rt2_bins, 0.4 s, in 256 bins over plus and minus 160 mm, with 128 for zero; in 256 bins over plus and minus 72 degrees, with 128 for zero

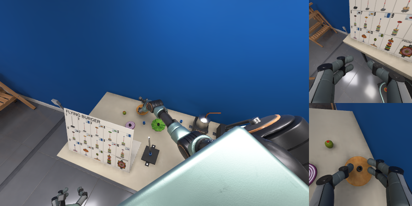R 658 -243 934, 68 10 -72, 39 -89 25, 32, tips 0 -25 146, 12 24 146, -12 24 147. L 322 240 1046, 73 0 -69, -26 -93 -27, 32, tips 0 25 146, 12 -24 147, -12 -24 147. Base. Head -30 52. Camera 118 -38 1700, 53 -31 -79, -50 -87 0

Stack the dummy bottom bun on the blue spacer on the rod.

0 134 127 128 128 127 124 190 128 128 128 128 128 128 128 128 128 128 128 128 128 128 128 190 128 128 128 128 128 128 128 128 128 128 128 128 128 128
